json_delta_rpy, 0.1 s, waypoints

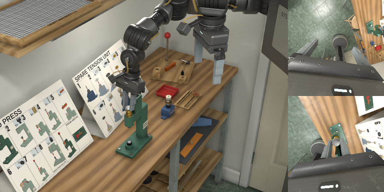R 675 -191 224, 12 7 -99, 52 -85 0, 26. L 576 262 618, 0 0 -100, 0 -100 0, 110. Camera 1035 1192 1189, -25 -80 -54, -96 29 0

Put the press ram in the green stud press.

{"right": {"position": {"x": 0.0, "y": 0.1, "z": -7.4}, "rotation": {"roll": -0.2, "pitch": -0.2, "yaw": -0.2}, "grip": 0.00}, "left": {"position": {"x": -0.1, "y": -0.5, "z": -0.1}, "rotation": {"roll": 0.0, "pitch": 0.0, "yaw": 0.7}}}
